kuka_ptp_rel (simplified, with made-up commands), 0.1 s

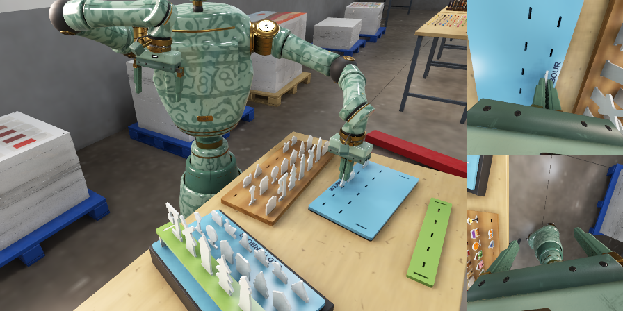R joints 124 24 -96 101 -112 122 -130, 438 -105 312, 2 -16 -99, -28 -95 15, 110. L joints 69 58 -66 76 108 -103 3, 523 437 57, 0 -1 -100, -72 -70 0, 3. Torso joints 320. Base. Camera 1323 88 627, -86 1 -52, 3 100 -3

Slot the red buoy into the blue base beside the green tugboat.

L: PTP_REL {A1 -0.23, A2 0.07, A3 0.00, A4 0.15, A5 -0.16, A6 0.26, A7 -0.04}
L: GRIP(0.1)
